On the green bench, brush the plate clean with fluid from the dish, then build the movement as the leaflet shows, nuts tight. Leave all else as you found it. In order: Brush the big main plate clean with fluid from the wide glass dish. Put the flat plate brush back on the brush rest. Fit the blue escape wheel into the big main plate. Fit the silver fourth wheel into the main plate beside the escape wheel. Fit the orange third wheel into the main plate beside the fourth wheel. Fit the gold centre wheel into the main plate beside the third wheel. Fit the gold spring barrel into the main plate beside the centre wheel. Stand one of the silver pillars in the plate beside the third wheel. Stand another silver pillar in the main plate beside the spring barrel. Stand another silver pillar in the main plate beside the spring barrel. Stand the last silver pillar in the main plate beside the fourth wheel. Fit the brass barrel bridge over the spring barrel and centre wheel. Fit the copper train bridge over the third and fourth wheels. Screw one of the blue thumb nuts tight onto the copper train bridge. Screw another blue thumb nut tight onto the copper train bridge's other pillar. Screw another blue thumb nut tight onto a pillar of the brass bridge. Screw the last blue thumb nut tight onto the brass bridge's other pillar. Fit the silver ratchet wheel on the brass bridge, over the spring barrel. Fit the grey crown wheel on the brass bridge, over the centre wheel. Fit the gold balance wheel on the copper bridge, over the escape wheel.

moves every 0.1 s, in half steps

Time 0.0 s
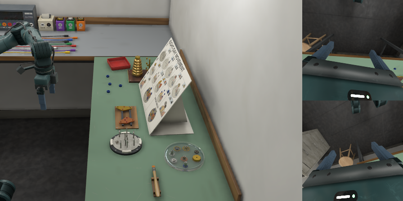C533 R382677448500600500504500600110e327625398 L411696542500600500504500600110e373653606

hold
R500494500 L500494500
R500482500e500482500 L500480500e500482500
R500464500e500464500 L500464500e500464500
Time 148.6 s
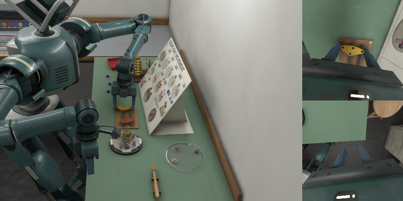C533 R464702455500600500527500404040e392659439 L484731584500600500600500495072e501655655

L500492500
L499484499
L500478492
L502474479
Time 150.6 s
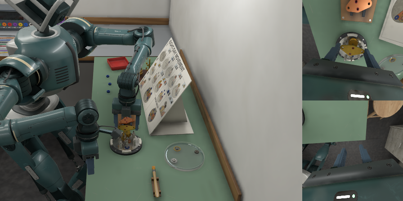C533 R464702455500600500527500404040e392659439 L490719531500600500600500496071e503651604

hold
hold
L500500500
hold
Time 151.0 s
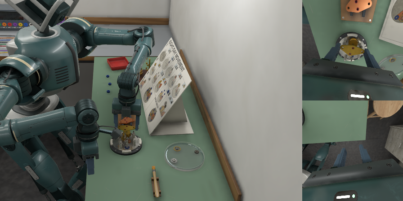C533 R464702455500600500527500404040e392659439 L490719531500600500600500496071e503651604

hold
hold
L500502500
L500504500
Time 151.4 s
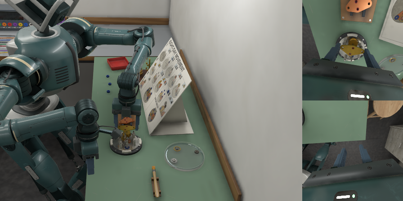C533 R464702455500600500527500404040e392659439 L490719531500600500600500496071e503651604

L500508500
L500510500
L500510500e499498496
L500510500
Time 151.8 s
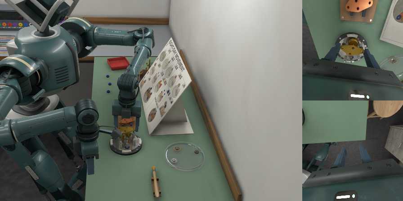C533 R464702455500600500527500404040e392659439 L490721531500600500600500496071e503652604

L500510500
L500512500
L500512500
L500510500
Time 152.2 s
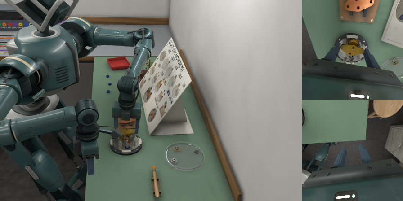C533 R464702455500600500527500404040e392659439 L490723531500600500600500496071e503653604

L500506497501498499500
L501504499
L503502500500502500500
L501500501
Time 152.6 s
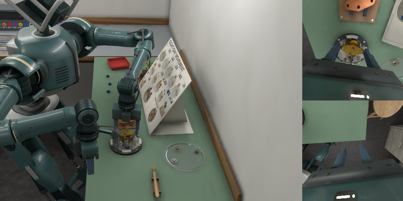C533 R464702455500600500527500404040e392659439 L490725531501600501600499497071e503653603

L500500503500498500500
L499500501
L497502500500502500500
hold
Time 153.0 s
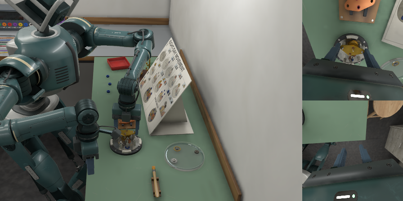C533 R464702455500600500527500404040e392659439 L490725531501600500600499496071e503654603

L500500497500498500500
L500502497
L500504500
L501504501
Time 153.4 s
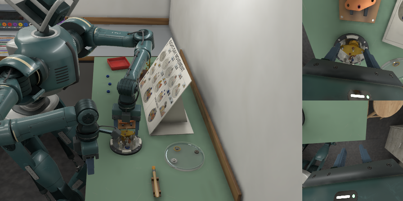C533 R464702455500600500527500404040e392659439 L490725531501600500600499497071e503654603

L501504501500502500500
hold
hold
L500500500500500500500
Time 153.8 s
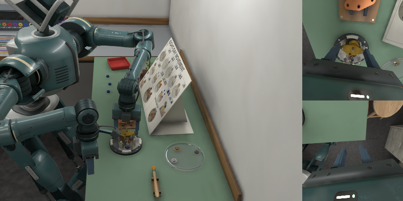C533 R464702455500600500527500404040e392659439 L490725531500600500600500496071e503654603

hold
hold
hold
L500500500500500500512
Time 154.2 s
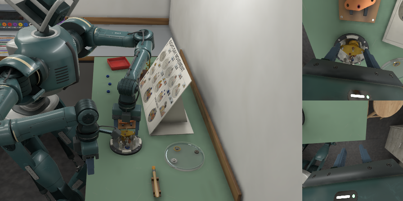C533 R464702455500600500527500404040e392659439 L490725531500600500600500496071e503654603

hold
hold
hold
hold
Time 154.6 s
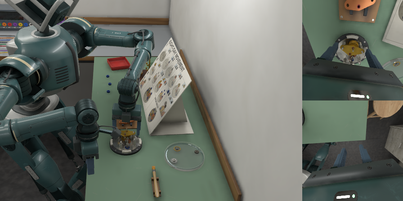C533 R464702455500600500527500404040e392659439 L490725531500600500600500496083e503654603

L500494500
L501484501
L501474501
L501466501
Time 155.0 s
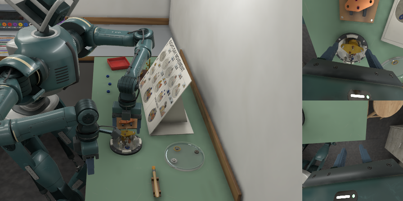C533 R464702455500600500527500404040e392659439 L490722531500600500600500496083e503653604

L500470506501498499500
L498482513501496499500
L497492530500488500500
L498498551499480501500
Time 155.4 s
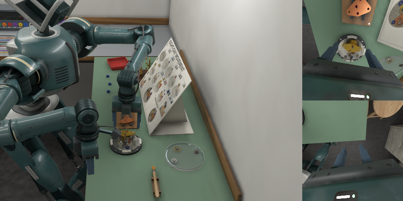C533 R464702455500600500527500404040e392659439 L490717534501600501600499499083e504650607

L497510571500472500500e511492568
L497522585501466501500e510496578
L495530580501466501500
L496532569500472500500
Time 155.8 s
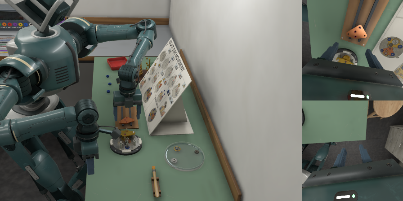C533 R464702456500600500527500404040e392659439 L489721552500600500597500524083e506650623

L497528547500482500500
L498522524501490501500
L498514510
L501508504500498500500
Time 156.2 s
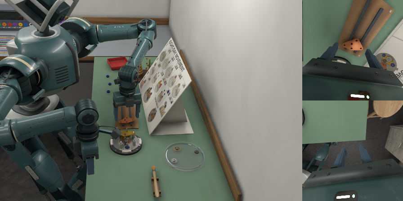C533 R464702455500600500527500404040e392659439 L488726558500600500594500534083e506652629

hold
hold
hold
L499508499
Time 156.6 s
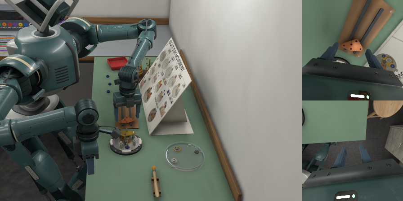C533 R464702455500600500527500404040e392659439 L489727559500600500594500534083e506652629

L501516499
L501520499
L501518499
L500512500
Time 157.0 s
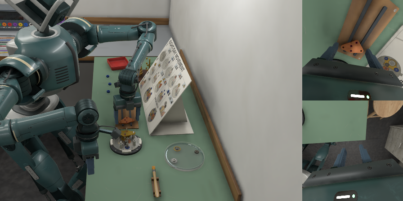C533 R464702455500600500527500404040e392659439 L489731558500600500594500534083e506655628

L500506500
hold
hold
L500500500500498500473
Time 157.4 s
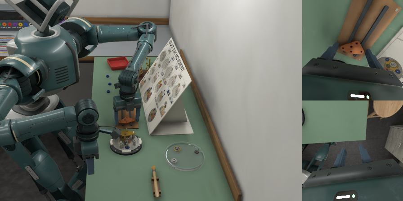C533 R464702455500600500527500404040e392659439 L489731558500600500594500534083e506655628

hold
hold
hold
hold
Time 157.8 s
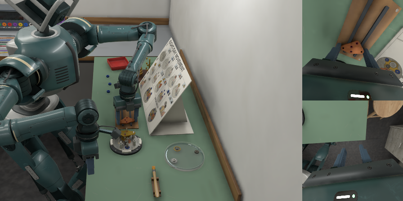C533 R464702455500600500527500404040e392659439 L489731558500600500594500535069e506655628

hold
L500492500
L501482499
L502472496
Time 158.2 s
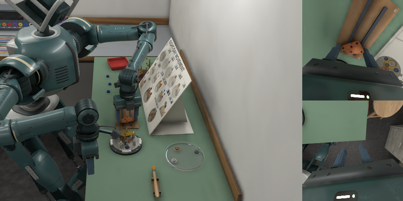C533 R464702455500600500527500404040e392659439 L489730558500600500594500535068e506654629

L501466486
L503458465e497474467
L504452439e496472449
L505456420e493480428
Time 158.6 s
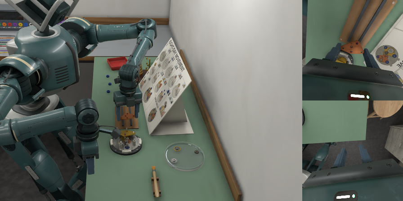C533 R464702456500600500527500404040e392659439 L489720551500600500594500535068e506649622

L506468410e489492415
L507480401e484498409
L507490401
L506496410500500497500
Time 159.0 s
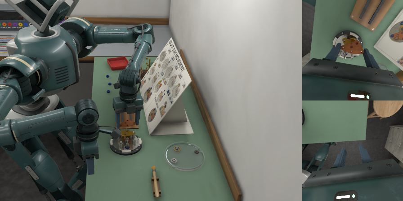C533 R464702455500600500527500404040e392659439 L491715530500600501594500535068e502649603

L504504425
L503512451499498499500
L504518475
L503522489
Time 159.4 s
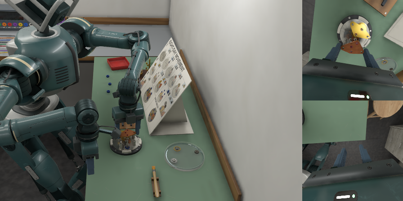C533 R464702455500600500527500404040e392659439 L491718518501600501593499536068e498652591

L502522496
L500516500
hold
hold
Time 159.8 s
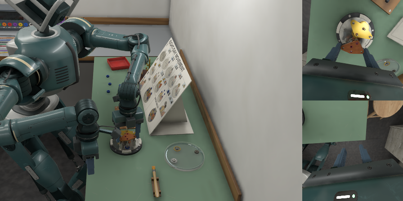C533 R464702455500600500527500404040e392659439 L491721517501600500593499536068e498654591

hold
hold
L500500500
hold
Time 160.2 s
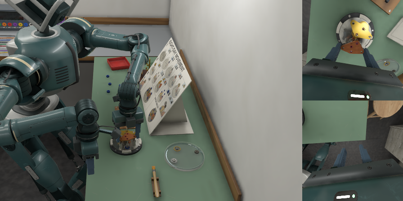C533 R464702455500600500527500404040e392659439 L492721517501600501593499536068e498654591

hold
hold
L500502500
L500504500
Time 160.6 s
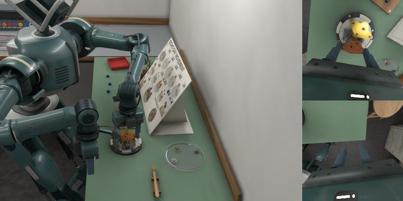C533 R464702455500600500527500404040e392659439 L492721517501600501593499536068e498654591

L500506500
L500508500
L500508500
L500508500
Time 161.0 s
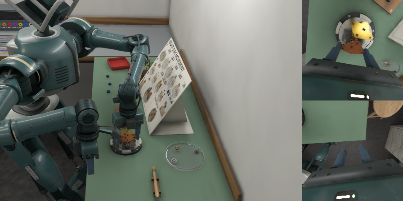C533 R464702455500600500527500404040e392659439 L492723517501600501593499536068e498655591

L500508500
L501508499500498500500
L501506499
L501504499
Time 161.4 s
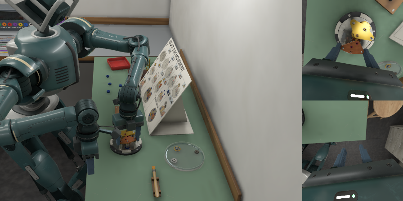C533 R464702455500600500527500404040e392659439 L492724517501600501593499536068e498656590

L501504501500502500500
hold
L500504503500498500500
hold
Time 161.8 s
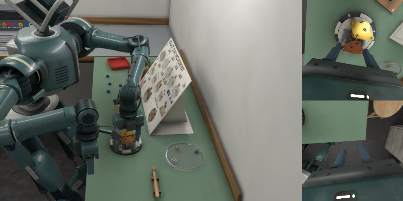C533 R464702455500600500527500404040e392659439 L492725517500600500593500536068e499656591

L497502500500502500500e499494499
hold
L500500497501498499500
L501502499
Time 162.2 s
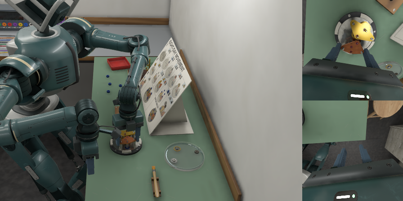C533 R464702456500600500527500404040e392659439 L492725517501600501593499536068e498655590

L500504500500500500500
L501504501
hold
hold
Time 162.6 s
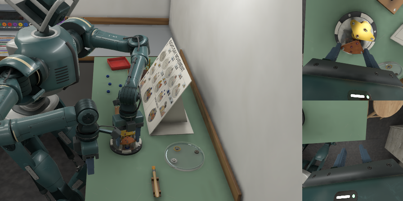C533 R464702455500600500527500404040e392659439 L492725517500600500593499536068e498656590

L501504501500502500512
hold
hold
hold
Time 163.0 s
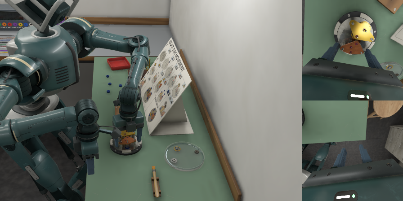C533 R464702455500600500527500404040e392659439 L492726517500600500593500536080e498656591

L500494500
L500488500
L500476500
L500462500
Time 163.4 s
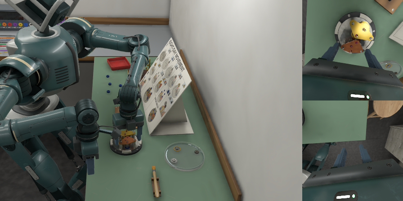C533 R464702455500600500527500404040e392659439 L492723517501600500593499536080e498654591

L499462499
L500472500
L500484500
hold
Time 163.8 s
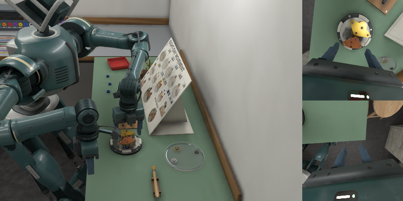C533 R464702455500600500527500404040e392659439 L492717517500600500593500536080e498652591

hold
L500500500
hold
B500499502
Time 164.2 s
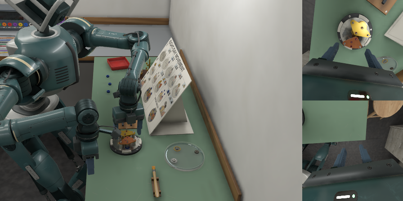C533 R464702455500600500527500404040e392659439 L492717517500600500593500536080e498651591

B500495509
B501489519
B501482528
B502477536
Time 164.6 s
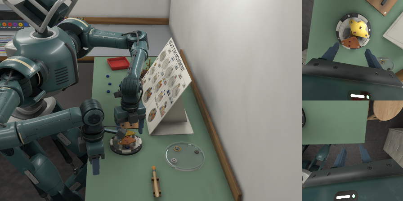C533 R469702455500600500532500405040e398659435 L494717518500600500591500541080e496651592

B502473544
L500500500 B503470550
B503468553
B503466556
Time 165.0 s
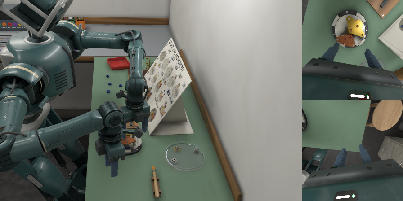C533 R483702454500600500546500411040e416659423 L498716520500600500584500554080e490651594

B503466558
B504466557
B504467554
B503470550
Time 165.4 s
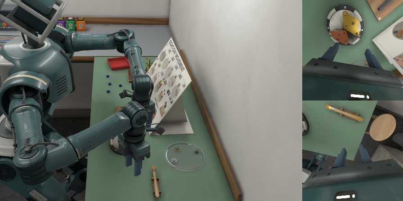C533 R500702455500600500560500420040e439659414 L503716523500600500574500568080e482651594

B502474544
B502478538
B501483529
B501487521
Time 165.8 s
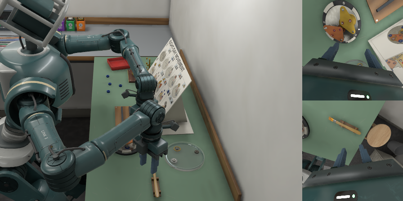C533 R512702458500600500569500428040e456659410 L507717526500600500565500576080e477651594

B500493511
hold
hold
hold
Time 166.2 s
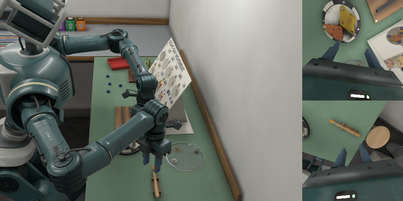C533 R513702459500600500571500429040e459659409 L507716526500600500564500577080e476651594

hold
hold
hold
L497492508500496500460
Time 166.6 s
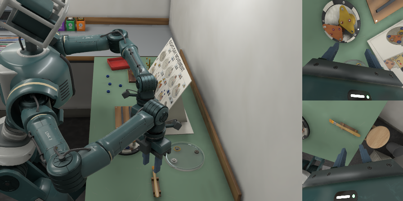C533 R513702459500600500571500429040e458659409 L507716526500600500564500577080e476651594

L492484518500492500460
L484480542500480500460
L473480565500468500460
L467486582500460500467
